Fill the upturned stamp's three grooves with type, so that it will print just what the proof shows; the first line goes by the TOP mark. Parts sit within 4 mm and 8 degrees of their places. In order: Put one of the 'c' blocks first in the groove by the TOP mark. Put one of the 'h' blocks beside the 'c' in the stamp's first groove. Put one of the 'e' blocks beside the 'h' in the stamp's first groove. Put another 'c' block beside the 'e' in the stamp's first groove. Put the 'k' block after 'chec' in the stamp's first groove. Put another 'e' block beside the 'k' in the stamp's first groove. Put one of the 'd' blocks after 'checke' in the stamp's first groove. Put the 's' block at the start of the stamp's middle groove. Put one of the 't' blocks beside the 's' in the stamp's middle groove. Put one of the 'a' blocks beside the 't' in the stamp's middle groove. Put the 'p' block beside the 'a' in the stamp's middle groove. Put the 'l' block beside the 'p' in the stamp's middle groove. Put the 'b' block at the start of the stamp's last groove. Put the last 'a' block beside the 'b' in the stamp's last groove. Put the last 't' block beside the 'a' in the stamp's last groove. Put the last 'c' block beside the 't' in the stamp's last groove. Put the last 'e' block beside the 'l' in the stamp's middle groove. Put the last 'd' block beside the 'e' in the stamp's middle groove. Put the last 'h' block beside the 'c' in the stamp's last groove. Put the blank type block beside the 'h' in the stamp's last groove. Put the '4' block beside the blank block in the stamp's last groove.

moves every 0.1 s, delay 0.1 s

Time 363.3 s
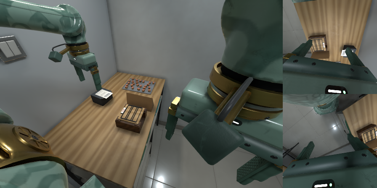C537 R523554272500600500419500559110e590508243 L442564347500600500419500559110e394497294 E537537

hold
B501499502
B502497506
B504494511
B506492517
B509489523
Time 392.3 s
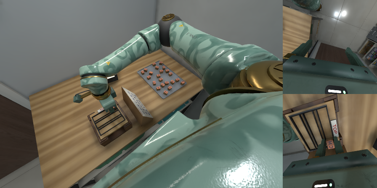C556 R459620306500600500442500581026e520547342 L367557204500600500424500435110e408490145 E460556

hold
R499493500
R500486501500501500500
R503482504500503500500
R509481510500507500505
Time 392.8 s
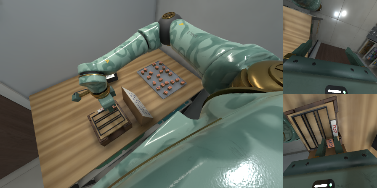C556 R459617306500600500442500581026e520545342 L367557204500600500424500435110e408490145 E460556

R517482523500515500500
R526485534500523500500
R532491542500529500500
R534496545500530500500
R534500546500531500500
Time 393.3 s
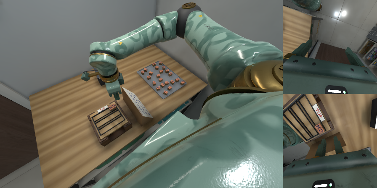C556 R469609320500600500470500595031e536541346 L367557204500600500424500435110e408490145 E460556

R534500545500531500500
R534500545500530499500
R534501546500530499500
R533509545501530499500
R533518545501531500500
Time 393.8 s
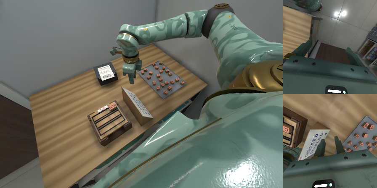C556 R487609344500600499526501597031e559542345 L367557204500600500424500435110e408490145 E460556

R534523546501531500500
R534525545501530500500
R529526539501526500500
R522527531500520500500
R514529520500513500500
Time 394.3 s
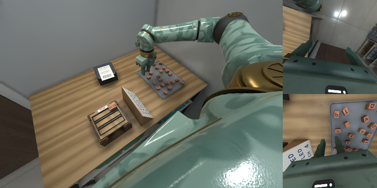C556 R504621367500600500572500569031e569546341 L367557204500600500424500435110e408490145 E460556

R507529510501507500500
R502519503
hold
hold
R500500499
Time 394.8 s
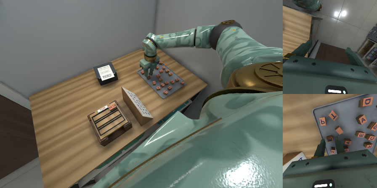C556 R508632373500600500581500559031e568551341 L367557204500600500424500435110e408490145 E460556

hold
hold
R500503499500501500500
R500507499e496500501
R500510499
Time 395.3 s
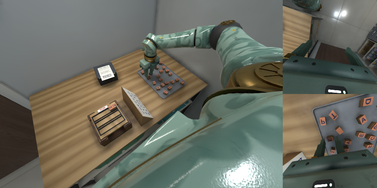C556 R508632373500600500581500559031e568551341 L367557204500600500424500435110e408490145 E460556

R500510500
R501509500
R500505500
R500502500
hold
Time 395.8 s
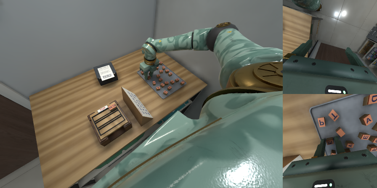C556 R508637373500600500581500559031e567553341 L367557204500600500424500435110e408490145 E460556

hold
R500500500500500500469
hold
hold
hold
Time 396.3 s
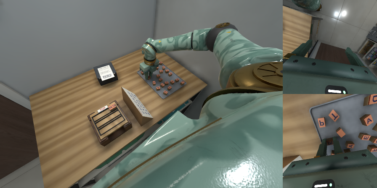C556 R508638373500600500581500559021e566553341 L367557204500600500424500435110e408490145 E460556

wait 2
R500492499
R500483498
R497473495500498500500
R492466489500493500500
R481464476500484500500
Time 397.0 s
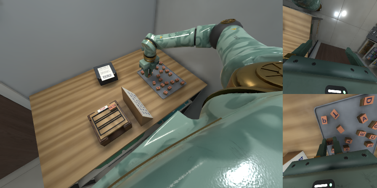C556 R507629372500600500580500560021e568550341 L367557204500600500424500435110e408490145 E460556

R472466463499477499500
R466468456499472499500
R464469453499469500500
R464470451499468500500
R464473451499469500500
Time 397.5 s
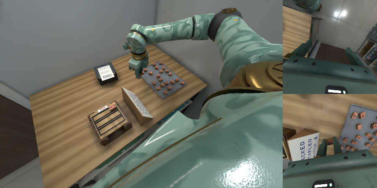C556 R491612351500600501544500590021e564544343 L367557204500600500424500435110e408490145 E460556

R463483451500469500500e462490507
R463494451500469500500
R463500452499469500500
R463501452499469500500
R464503452499469501500
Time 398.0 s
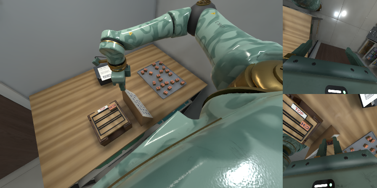C556 R472606326501600500489500599021e544540346 L367557204500600500424500435110e408490145 E460556

R465506453499470501500
R470508460500474501500
R476509468500479500500
R485511480499487500500
R492512490499493501500
